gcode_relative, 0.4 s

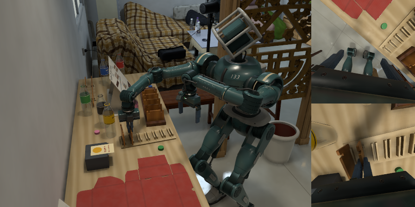R 610 -230 76, 0 0 -100, -92 40 0, 5. L 413 26 206, 0 0 -100, 0 -100 0, 110. Base. Camera 1281 943 971, -51 -71 -48, -80 60 -4

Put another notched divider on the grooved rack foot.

T1 G91 G1 X-15.9 Y-3.2 Z45.1 A0.0 B0.0 C0.0 S0.3
